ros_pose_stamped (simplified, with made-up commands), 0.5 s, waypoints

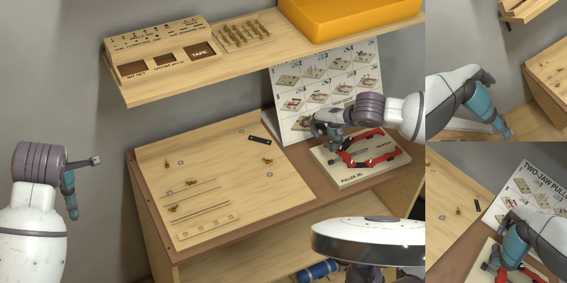R 709 -282 81, 1 3 -100, 99 11 2, 14, tips 24 34 133, 26 82 135, 9 54 92. L 643 495 318, 0 0 -100, -100 0 0, 119, tips 22 14 152, 30 -130 154, 6 -130 154. Base. Camera -136 444 1195, 64 -26 -72, -40 -92 -2
right_pose: {position: {x: 0.7088, y: -0.2817, z: 0.0807}, orientation: {x: -0.667, y: -0.745, z: -0.015, w: 0.004}}
right_gripper: {position: 0.0136}
right_thumb: {thumb_x: 0.0241, thumb_y: 0.0341, thumb_z: 0.1333}
right_index: {index_x: 0.0257, index_y: 0.0818, index_z: 0.1355}
right_middle: {middle_x: 0.0088, middle_y: 0.0544, middle_z: 0.0925}
left_pose: {position: {x: 0.6434, y: 0.4953, z: 0.3176}, orientation: {x: 0.708, y: -0.707, z: -0.001, w: 0.001}}
left_gripper: {position: 0.1190}
left_thumb: {thumb_x: 0.0215, thumb_y: 0.0136, thumb_z: 0.1519}
left_index: {index_x: 0.0299, index_y: -0.1296, index_z: 0.1536}
left_middle: {middle_x: 0.0058, middle_y: -0.1302, middle_z: 0.1545}
base: {forward: 0.0000, left: 0.0000, turn_left: 0.000}

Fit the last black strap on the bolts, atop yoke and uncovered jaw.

right_pose: {position: {x: 0.7350, y: -0.1213, z: 0.0796}, orientation: {x: -0.825, y: -0.565, z: -0.012, w: -0.013}}
right_gripper: {position: 0.0133}
right_thumb: {thumb_x: 0.0242, thumb_y: 0.0338, thumb_z: 0.1334}
right_index: {index_x: 0.0255, index_y: 0.0818, index_z: 0.1354}
right_middle: {middle_x: 0.0089, middle_y: 0.0544, middle_z: 0.0926}
left_pose: {position: {x: 0.6436, y: 0.4952, z: 0.3171}, orientation: {x: 0.708, y: -0.707, z: -0.001, w: 0.001}}
base: {forward: -0.0001, left: 0.0001, turn_left: 0.000}
